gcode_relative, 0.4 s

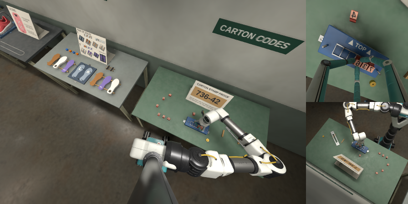R 326 -368 58, -2 -8 -100, -21 -97 8, 16, tips 0 -12 199, 14 8 199, -14 8 199. Base. Camera 38 3 1121, 37 10 -93, 24 -97 -1

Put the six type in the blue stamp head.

G91 G1 X0.0 Y-0.1 Z-0.5 A0.0 B0.0 C0.0 S2.5
M100 (thumb) 0.0 -2.2 -0.4
M100 (index) 16.0 3.3 5.8
M100 (middle) -17.0 3.2 6.9
